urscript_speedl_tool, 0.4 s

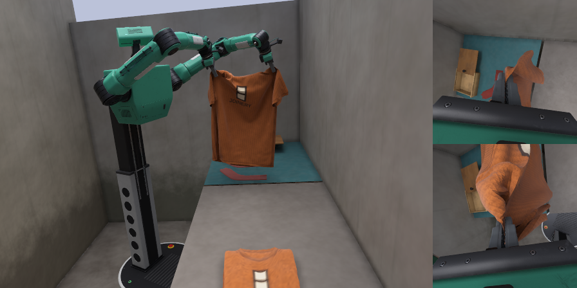R -14 123 1906, 30 86 40, -8 44 -89, 3. L 326 121 1878, 38 84 38, -7 44 -90, 3. Base. Camera 840, -2 28 96, 100 8 0

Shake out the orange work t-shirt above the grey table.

speedl(in_tool([0.000, 0.000, 0.000, 0.00, 0.00, 0.00]), a=5) # right
rq_move(255) # right
speedl(in_tool([0.000, 0.000, 0.000, 0.00, 0.00, 0.00]), a=5) # left
rq_move(255) # left
set_base([0.000, 0.000, 0.000])
